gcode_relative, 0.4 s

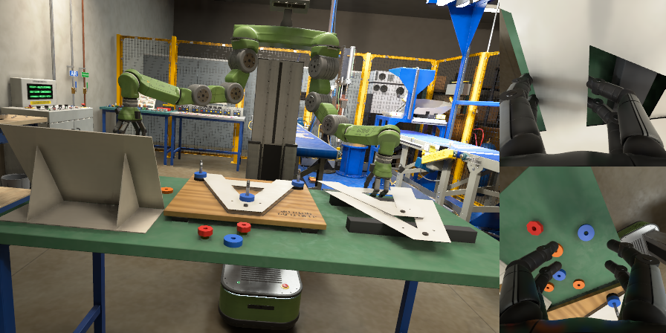R 395 -633 160, 0 0 -100, -87 49 0, 73, tips 18 -44 147, 18 45 147, -18 44 146, -18 -44 146. L 447 408 33, -11 -1 -99, 99 0 -11, 69, tips 18 5 141, 18 -80 144, -18 -80 144, -18 4 142. Base. Camera 1769 -138 402, -98 1 -21, -1 100 8

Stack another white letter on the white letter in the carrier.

T1 G91 G1 X0.0 Y0.3 Z0.2
T2 G91 G1 X0.0 Y0.0 Z0.0 A0.0 B0.0 C0.0 S53.6
T2 M100 (index) 0.0 1.6 0.1
T2 M100 (middle) 0.0 0.9 0.6
T2 M100 (ring) 0.0 -8.0 -6.0
